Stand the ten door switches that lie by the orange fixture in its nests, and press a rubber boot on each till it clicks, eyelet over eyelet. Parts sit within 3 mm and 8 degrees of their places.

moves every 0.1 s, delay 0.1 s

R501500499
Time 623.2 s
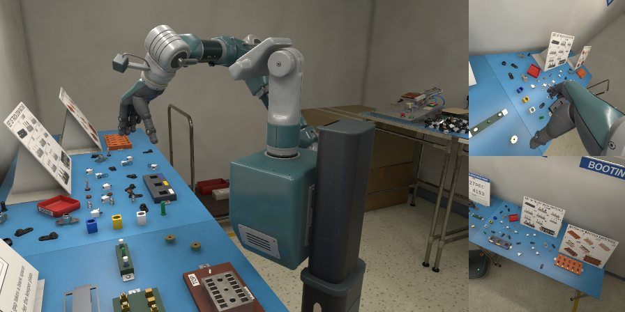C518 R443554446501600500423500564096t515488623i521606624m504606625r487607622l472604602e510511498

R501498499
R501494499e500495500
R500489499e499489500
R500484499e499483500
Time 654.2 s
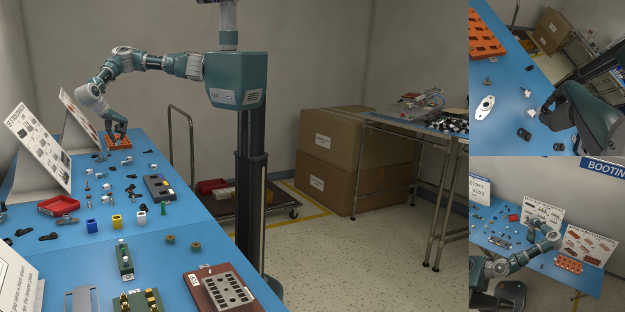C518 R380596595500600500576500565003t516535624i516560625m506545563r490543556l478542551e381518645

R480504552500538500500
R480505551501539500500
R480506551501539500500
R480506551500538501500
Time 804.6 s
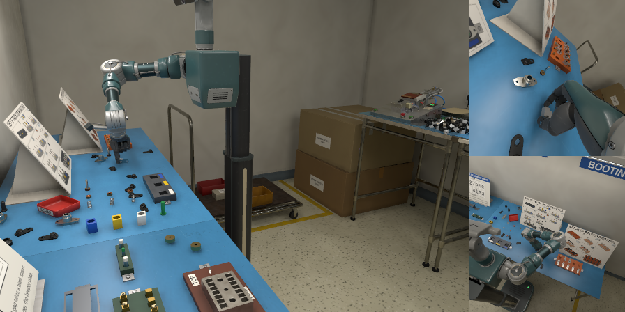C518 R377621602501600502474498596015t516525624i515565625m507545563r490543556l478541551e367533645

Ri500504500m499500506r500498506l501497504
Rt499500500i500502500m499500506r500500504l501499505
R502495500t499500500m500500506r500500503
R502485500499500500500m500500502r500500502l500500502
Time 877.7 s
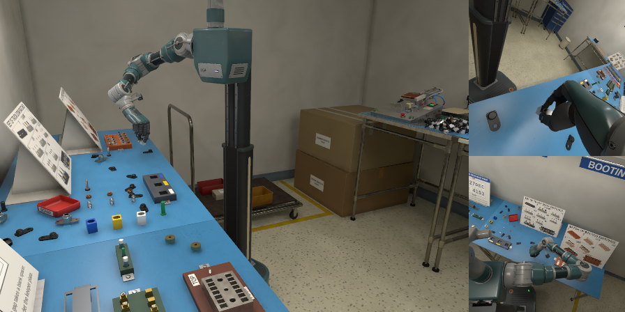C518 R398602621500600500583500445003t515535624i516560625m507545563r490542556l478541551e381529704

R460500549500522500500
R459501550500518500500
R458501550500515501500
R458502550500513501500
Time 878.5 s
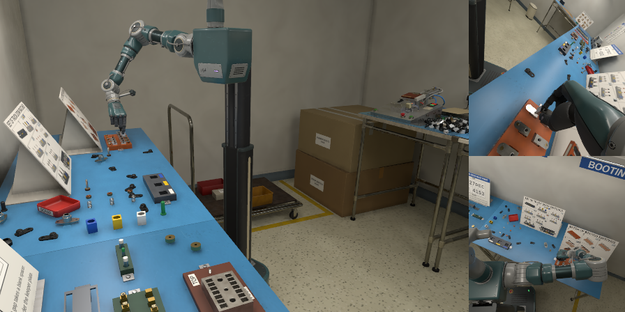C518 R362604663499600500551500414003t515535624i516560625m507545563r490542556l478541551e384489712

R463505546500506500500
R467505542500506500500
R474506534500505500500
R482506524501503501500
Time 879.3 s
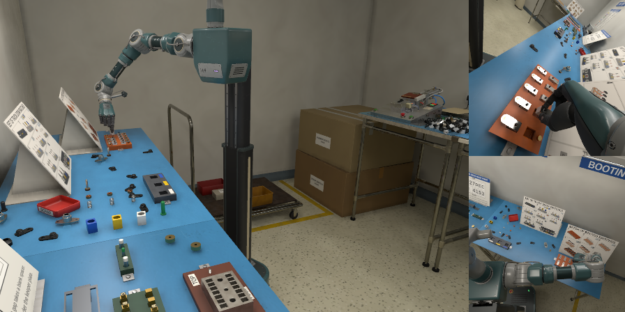C518 R342610688499600500541500409003t515535624i516560625m507545563r490542556l478541551e383499713

R502502499
hold
hold
hold
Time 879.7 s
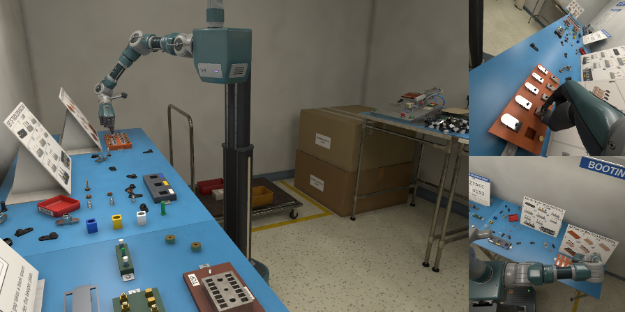C518 R342611688499600500541500409003t515535624i516560625m507545563r490542556l478541551e383501712

R501500500
R500502499501501500500
R500504498
R500505498500501500500
R500504498500501500500
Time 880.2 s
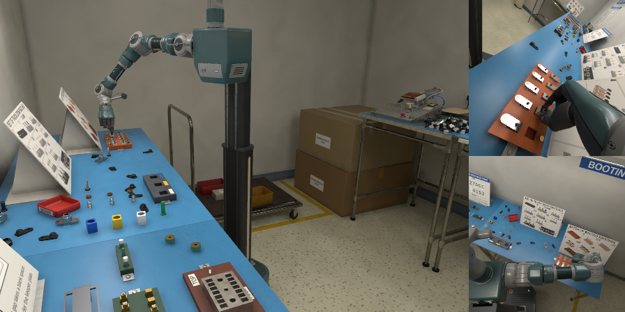C518 R342612687500600500540501408003t515535624i516560625m507545563r490542556l478541551e383502712

R501504499
R502503500
R503503500
R503503500
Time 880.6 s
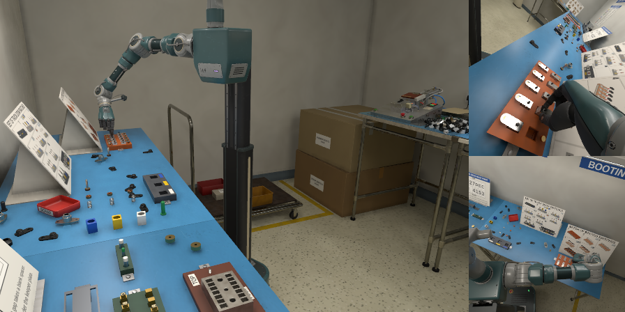C518 R342614687500600500539500408003t515535624i516560625m507545563r490542556l478541551e383504712

R502504500
hold
R501501499
hold
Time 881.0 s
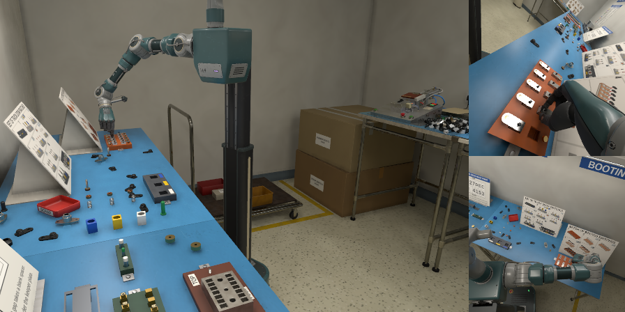C518 R342616687500600500539500408003t515535624i516560625m507545563r490542556l478541551e383505712

hold
hold
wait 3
R502498499
hold
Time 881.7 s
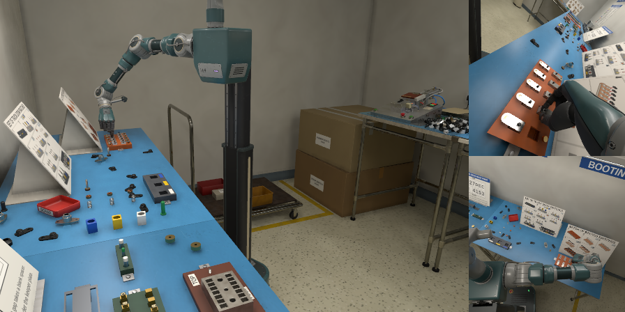C518 R342616687500600500539500408003t515534624i516560625m507545563r490542556l478541551e383506712

hold
Rt502513496i502489497
Rt501506498i501495498
Rt500499500i500500499
Rt500499500i500501500
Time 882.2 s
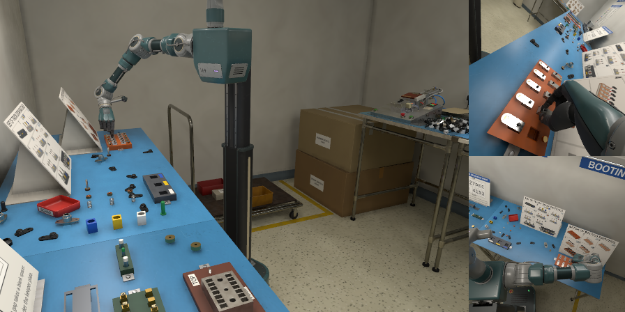C518 R342615687500600501539501408004t515534624i516560625m507545563r490542556l478541551e383505712

Rt500499500i500502500
Rt500498500i500502500
Rt500496500i499503500
Rt500492500i499507501m500498503r500500503l500499501
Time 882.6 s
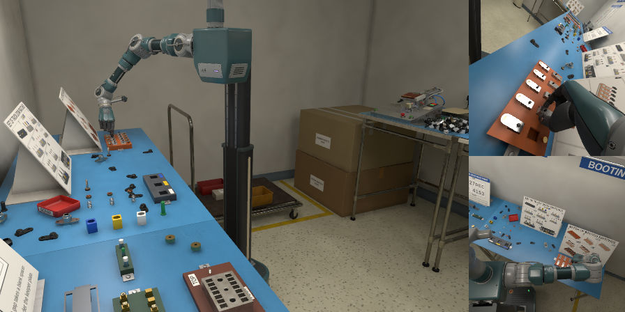C518 R342615687500600500539500408007t515532625i516563625m507545563r490542556l478541551e383505712

Rt500494500i500505501m500499507r500499504l501498505
Ri500503500m500499505r500500505l500499504
Rm500500503r500500504l500499503
Rm499500502r500500503l500500502
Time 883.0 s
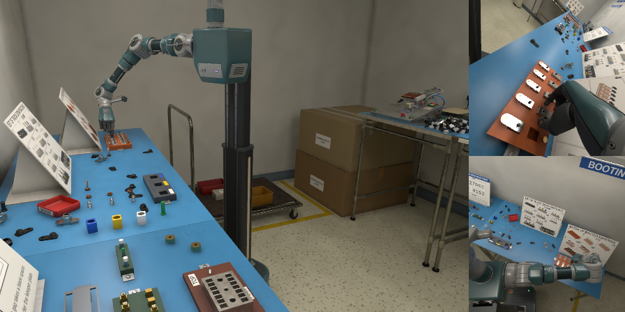C518 R342615687500600500539500408016t515525625i515569626m507543568r490542560l478540555e383505712

hold
R502492500m500500502r500500502l501500502
R502481500m500500502
R501481500m500500502l500500502
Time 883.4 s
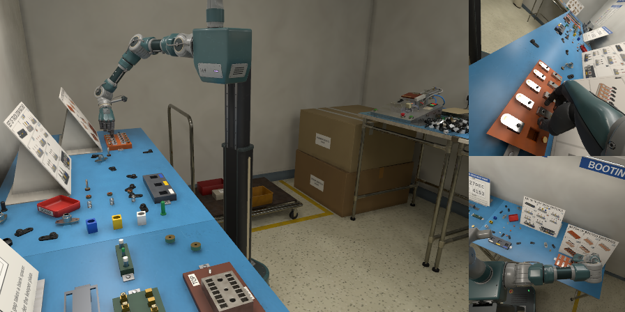C518 R342615687500600500539500408017t515525625i515569625m506543570r490542563l478540557e383504712

R502490500m500500502r500499501
R502498499499500499500m500500502
hold
Rm500501502r500499501
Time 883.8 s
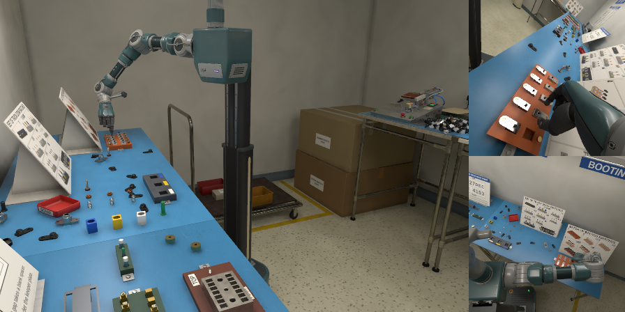C518 R342610687500600500539500408016t515525625i515569625m506543573r490541565l478540559e383500712

Rt500502500i500499500m500501501
R504487495t500506500i500495500
R506470490
R509454484501500501500t500504500i500495500e509461503
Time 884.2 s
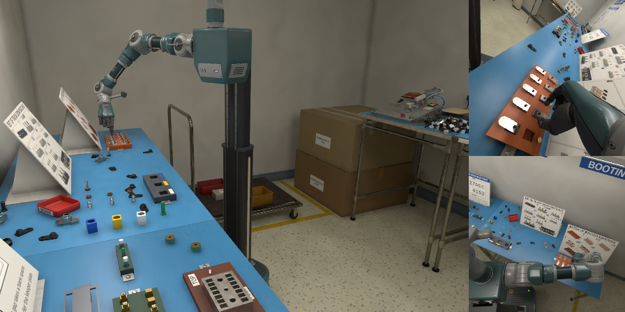C518 R343608686501600500539499408014t515527625i515568625m506544574r490540566l478540559e383499712

R511445479t500504499i500496499e513457503
R513441477t500501500i500499500
R513441477
R512442476
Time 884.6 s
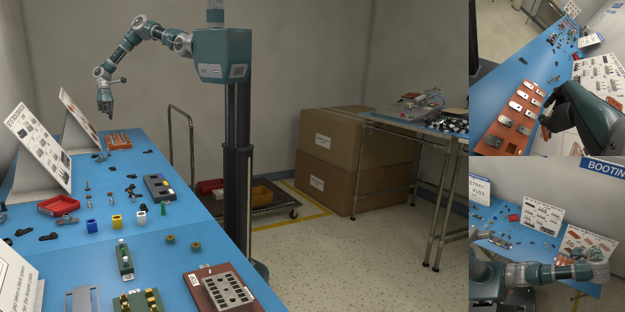C518 R346587678500600501539501408006t515532624i515562625m506544574r490540566l478540559e389480713

R512442476i500499500
R513442475i500499500
R513443475
R513448476
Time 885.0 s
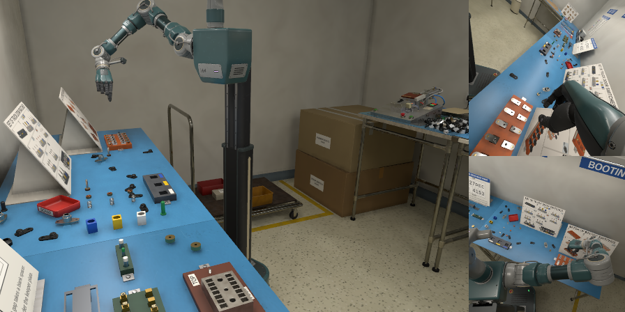C518 R351563668500600501539501408007t515531625i515563625m506544574r490540566l478540559e397462711

R511456479
R508472486
R504488494
hold
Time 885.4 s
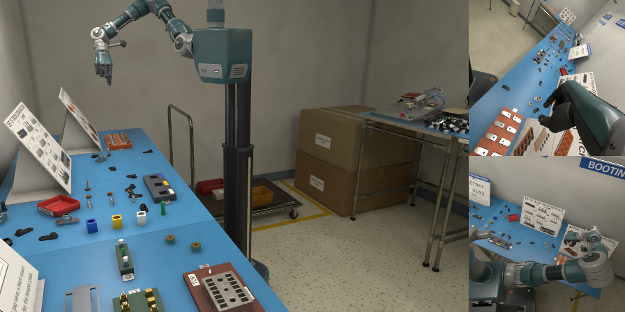C518 R355544660500600501539501408007t515531625i515563625m506544574r490540566l478540559e405451708

hold
hold
hold
hold
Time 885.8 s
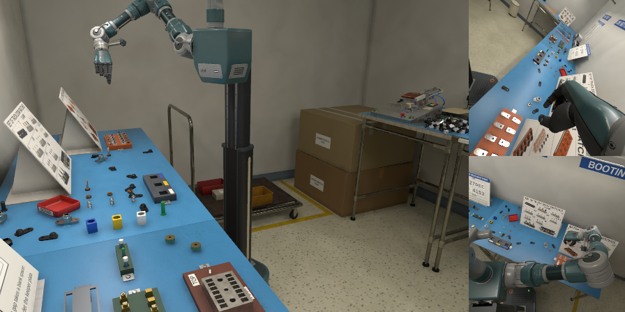C518 R355544659500600500539500408007t515531625i515563625m506544574r490540566l478540559e405451708

B500497502
B500492504
B500486507
B500482510
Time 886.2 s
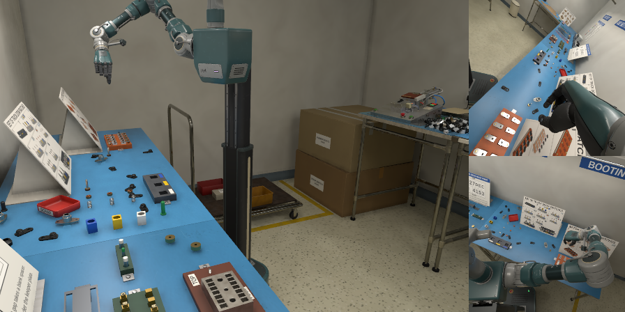C518 R354544659500600501539501408007t515531625i515563625m506544574r490540566l478540559e403451708

B500477512
B499473514
B499469517
B500465519
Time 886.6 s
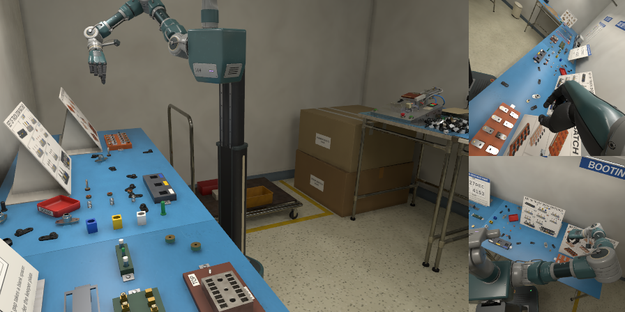C518 R346544661500600500542500409007t515531625i515563625m506544574r490540566l478540559e394451711

B500462521
B500459522
B500457523
B500455524
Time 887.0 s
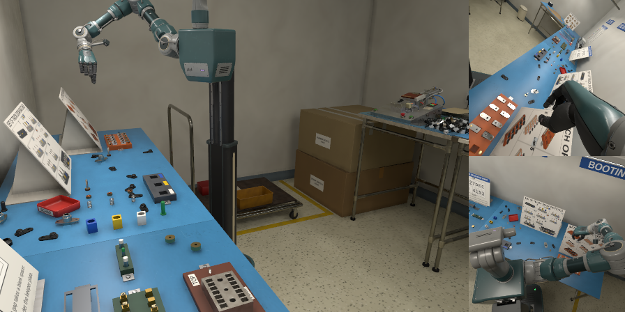C518 R334544663500600500548500412007t515531625i515563625m506544574r490540566l478540559e379451716

B500454525
B500453526
B501452526
B501452526
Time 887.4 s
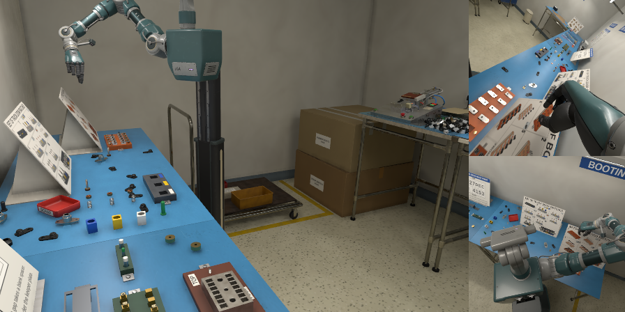C518 R318544664500600500554500416007t515531625i515563625m506544574r490540566l478540559e359451720

B500453525
B500455524
R502499500 B500457523
B500459522
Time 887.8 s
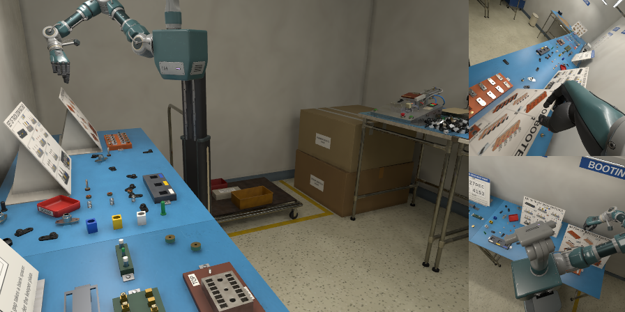C518 R301544664500600500560500420007t515531625i515563625m506544574r490540566l478540559e338451723

B500461521
B500465519
B500469517
B499473515
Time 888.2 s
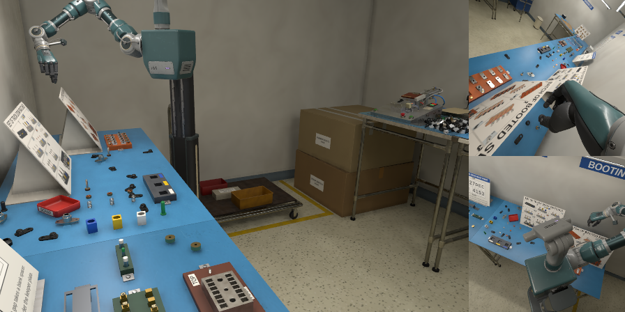C518 R288544663500600500565500424007t515531625i515563625m506544574r490540566l478540559e321451724

B500477513
B500481510
B500486507
B499491505
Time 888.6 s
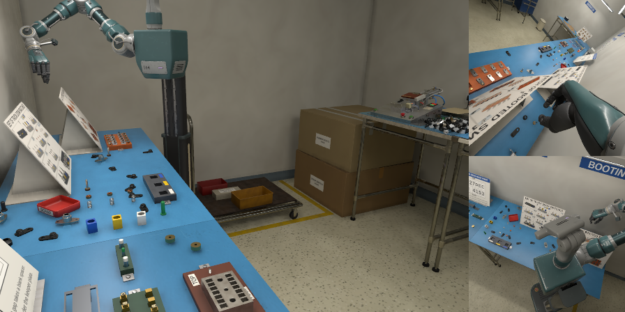C518 R280544661500600500568500426007t515531625i515563625m506544574r490540566l478540559e310451724

hold
hold
hold
hold
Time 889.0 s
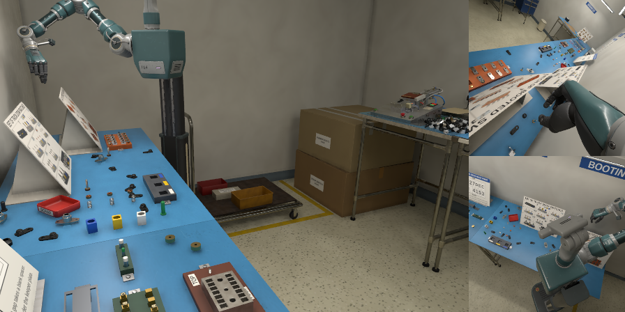C518 R278544661500600500568500427007t515531625i515563625m506544574r490540566l478540559e308451724

hold
R488493504499505500500
R477486508499511501500
R468483510499514501500
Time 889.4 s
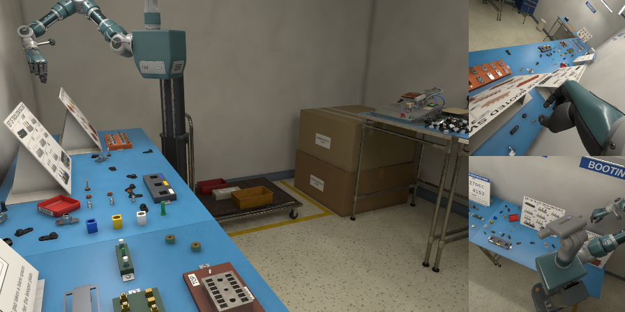C518 R276543662500600500567500425007t515531625i515563625m506544574r490540566l478540559e308451724

R466485511499515501500
R469490509499514501500
R476493507499512501500
R483497505500508502500
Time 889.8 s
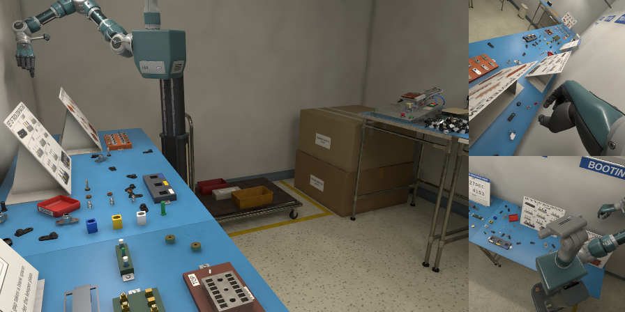C518 R262537666499600499550499413007t515531625i515563625m506544574r490540566l478540559e308451725

R490499504500505501500
R496500502500503501500
hold
hold
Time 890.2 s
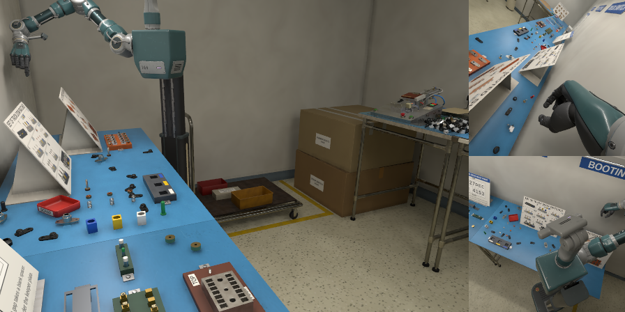C518 R256537667497600499542500409007t515531625i515563625m506544574r490540566l478540559e308452725

hold
R503507500501499501500
R505516500503499502500
R505525500504499502500
